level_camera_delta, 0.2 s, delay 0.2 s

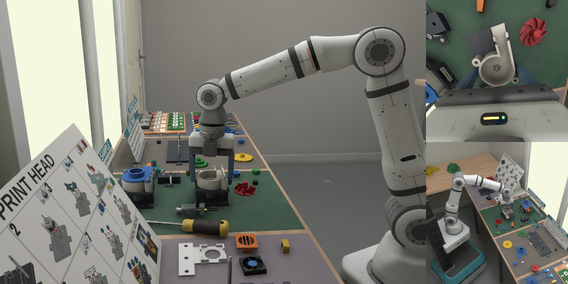R 0 382 866, -1 100 2, 99 1 -12, 88. Camera 1244, 0 31 95, 100 -1 0

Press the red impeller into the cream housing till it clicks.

R499465494500516506500
